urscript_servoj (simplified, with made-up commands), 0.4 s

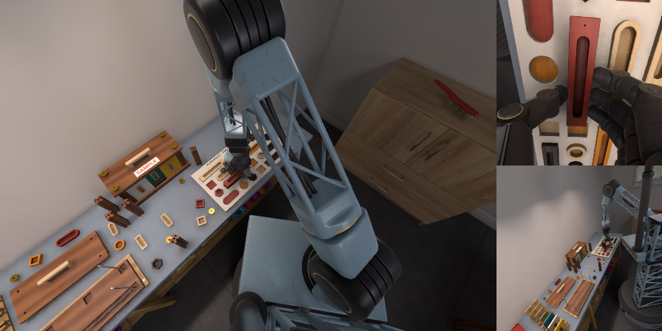R joints -48 45 -10 125 34 13 -46, 456 319 832, 0 0 -100, 60 80 0, 27, tips 0 -27 176, 30 25 178, 0 24 178, -30 23 178. Torso joints 589. Base. Camera 5 213 1723, 48 7 -87, 14 -99 0
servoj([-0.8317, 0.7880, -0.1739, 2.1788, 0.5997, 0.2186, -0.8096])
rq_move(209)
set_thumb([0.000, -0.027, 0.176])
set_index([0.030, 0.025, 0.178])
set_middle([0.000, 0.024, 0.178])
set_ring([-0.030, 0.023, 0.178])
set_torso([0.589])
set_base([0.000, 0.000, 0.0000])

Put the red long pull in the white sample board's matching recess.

servoj([-0.8242, 0.8012, -0.1631, 2.1700, 0.5902, 0.2108, -0.8246])
rq_move(234)
set_thumb([0.000, -0.016, 0.173])
set_index([0.030, 0.020, 0.177])
set_middle([0.000, 0.018, 0.176])
set_ring([-0.030, 0.019, 0.177])
set_base([0.000, 0.000, 0.0001])
